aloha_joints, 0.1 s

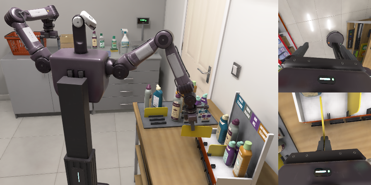R joints 2 133 -103 107 10 14 -7, 12 -673 157, 2 -21 -98, -100 -5 0, 3. L joints -6 145 18 100 -84 55 115, 414 357 478, 0 0 -100, 0 -100 0, 110. Torso joints 923. Base. Camera -1140 -447 959, 89 8 -45, 11 -99 3
[-0.100, 2.530, 0.314, 1.743, -1.467, 0.958, 2.011, 1.00, 0.039, 2.321, -1.790, 1.871, 0.171, 0.243, -0.128, 0.02, 0.923, 0.000, 0.000, 0.000]

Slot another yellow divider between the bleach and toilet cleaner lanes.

[-0.102, 2.531, 0.315, 1.742, -1.466, 0.957, 2.012, 1.00, 0.070, 2.234, -1.831, 1.667, 0.183, 0.351, -0.109, 0.00, 0.923, 0.000, 0.000, 0.000]
